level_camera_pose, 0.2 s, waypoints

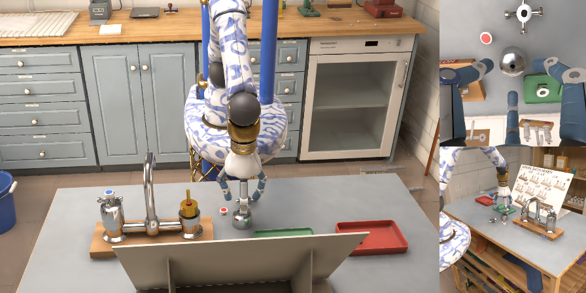R 50 702 924, 0 100 0, 87 0 -50, 61, tips 0 -39 146, 34 19 146, -33 19 146. Base. Camera 1616, 0 51 86, 100 1 0
R512676481500600500587500450061t500500500i500500500m500500500 B500500500

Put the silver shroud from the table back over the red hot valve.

R512679481500600499589500455062t500501500
